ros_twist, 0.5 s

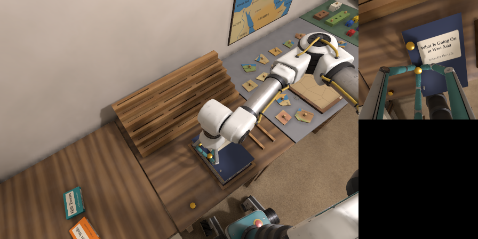R 385 95 838, 0 0 -100, -60 -80 0, 16, tips 0 -15 199, 12 7 199, -12 7 199. Base. Camera 125 276 1607, 52 -15 -84, -41 -91 -9

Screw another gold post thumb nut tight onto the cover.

twist: {linear: {x: 0.000, y: 0.000, z: 0.000}, angular: {x: -0.01, y: 0.00, z: -2.25}}
gripper: {position: 0.001}
thumb: {thumb_x: 0.000, thumb_y: 0.009, thumb_z: -0.003}
index: {index_x: -0.011, index_y: -0.007, index_z: -0.004}
middle: {middle_x: 0.010, middle_y: -0.008, middle_z: -0.006}
cmd_vel: {linear: {x: 0.000, y: 0.000}, angular: {z: 0.000}}
